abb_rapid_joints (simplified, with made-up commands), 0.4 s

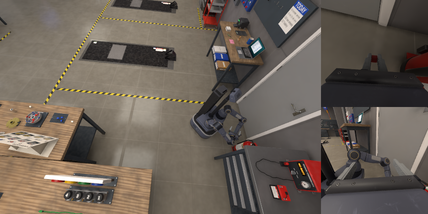R joints 24 19 25 109 53 88 54, 343 -59 695, -31 95 -7, 94 32 9, 110. L joints 36 100 32 74 35 -75 138, 537 312 94, 36 61 -70, 87 -50 1, 17. Torso joints 36. Base. Camera 144 -1309 2279, -37 32 -87, 57 82 6
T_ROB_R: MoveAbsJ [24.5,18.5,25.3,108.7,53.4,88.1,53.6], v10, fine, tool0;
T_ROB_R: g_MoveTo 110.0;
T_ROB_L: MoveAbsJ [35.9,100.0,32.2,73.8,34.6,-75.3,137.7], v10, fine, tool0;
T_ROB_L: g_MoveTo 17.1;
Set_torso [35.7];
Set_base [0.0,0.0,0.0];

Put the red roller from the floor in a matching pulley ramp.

T_ROB_L: MoveAbsJ [38.2,86.5,34.2,95.4,36.3,-82.5,138.0], v300, fine, tool0;
T_ROB_L: g_MoveTo 12.1;
Set_base [-0.1,0.0,0.0];
